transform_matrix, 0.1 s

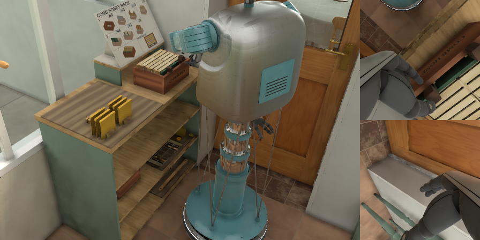R 60 -292 611, -85 -6 -52, 23 -93 -27, 96, tips 15 -12 123, 21 106 124, 4 106 125. L 513 -58 944, 84 37 -40, 37 16 92, 24, tips 15 -20 124, 15 -74 125, 6 -44 74. Base. Camera -937 1025 1822, 66 -48 -58, -57 -82 3
right matrix: 0.471 0.233 -0.851 0.060 0.353 -0.934 -0.060 -0.292 -0.809 -0.272 -0.522 0.611; gripper: 0.096; thumb: 0.015 -0.012 0.123; index: 0.021 0.106 0.124; middle: 0.004 0.106 0.125
left matrix: -0.404 0.369 0.837 0.513 0.915 0.162 0.371 -0.058 0.002 0.915 -0.403 0.944; gripper: 0.024; thumb: 0.015 -0.020 0.124; index: 0.015 -0.074 0.125; middle: 0.006 -0.044 0.074
base: 0.000 0.000 0.000

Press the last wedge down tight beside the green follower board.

right matrix: 0.470 0.233 -0.851 0.060 0.353 -0.934 -0.060 -0.292 -0.809 -0.272 -0.521 0.611
left matrix: -0.404 0.369 0.837 0.514 0.915 0.161 0.370 -0.057 0.002 0.915 -0.403 0.938; gripper: 0.025; thumb: 0.015 -0.019 0.124
base: 0.000 0.000 0.001
